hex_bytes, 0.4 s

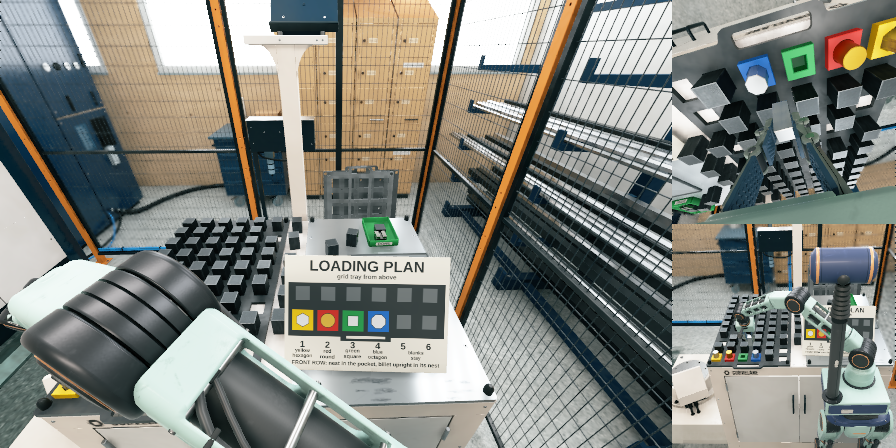R -442 577 386, -1 91 41, -100 1 -4, 24. Base. Camera 705, 0 54 84, 100 0 0

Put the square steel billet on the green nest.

A4FA488E68257F3825E35800800800
